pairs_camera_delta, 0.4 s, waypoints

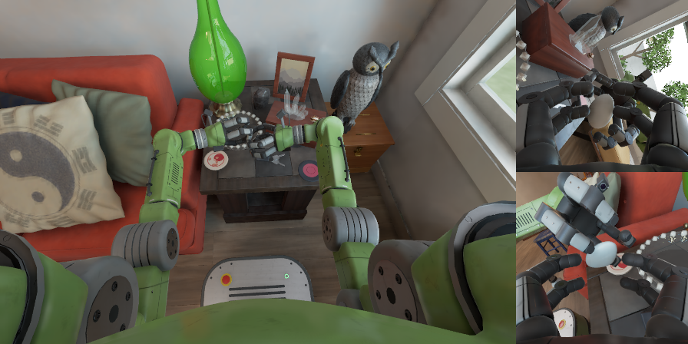R -29 -102 681, -96 10 25, 13 -63 76, 48, tips 18 -32 131, 18 32 131, -18 32 131, -18 -32 131. L -26 -140 669, 93 -23 30, 27 -15 -95, 22, tips 18 20 129, 18 -18 128, -18 -24 130, -18 23 130. Camera 1204, 0 -51 -86

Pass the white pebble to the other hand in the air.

R: position x=-2 y=+0 z=+0 grip=-31 thumb thumb_x=+0 thumb_y=+10 thumb_z=-1 index index_x=+0 index_y=-10 index_z=+0 middle middle_x=+0 middle_y=-10 middle_z=+0 ring ring_x=+0 ring_y=+10 ring_z=+0 | L: position x=+0 y=+0 z=+0 grip=+1 index index_x=+0 index_y=+0 index_z=+0 middle middle_x=+0 middle_y=+5 middle_z=-2 ring ring_x=+0 ring_y=-4 ring_z=-1
